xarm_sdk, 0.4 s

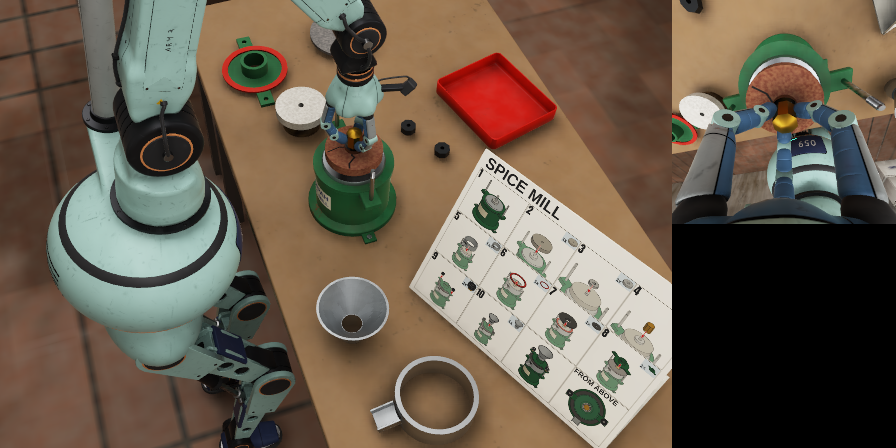R 295 0 185, 0 0 -100, -71 -71 0, 21, tips 0 -18 146, 17 12 146, -14 9 145. Base. Camera -63 -894 1275, 20 54 -82, 94 -34 0
arm.set_servo_cartesian([294.9, 0.5, 185.5, 180.0, 0.0, -45.0])
arm.set_gripper_position(123)
arm.move_thumb(0.0, -17.8, 146.5)
arm.move_index(16.7, 11.5, 146.2)
arm.move_middle(-14.4, 8.7, 145.1)
base.move(0.0, 0.0, 0.0)

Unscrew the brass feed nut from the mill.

arm.set_servo_cartesian([293.6, 0.6, 186.8, 179.9, -0.1, 3.0])
arm.set_gripper_position(34)
arm.move_thumb(0.0, 1.4, 136.4)
arm.move_index(-5.1, -5.4, 131.3)
arm.move_middle(5.6, -3.3, 132.1)
base.move(-0.2, 0.1, 0.0)
